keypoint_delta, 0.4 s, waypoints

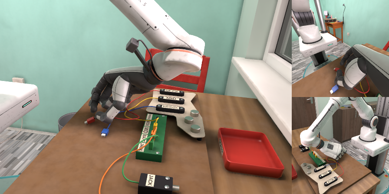R -121 313 572, -52 81 -28, -48 -1 88, 9, tips 24 45 155, 25 88 156, 9 61 105, -14 57 94, -30 56 84. Base. Camera 1106, 2 40 92, 100 -6 0

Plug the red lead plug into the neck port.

R504502498489496507495496500i500501500m500500499r500500500l500500500 B500500500
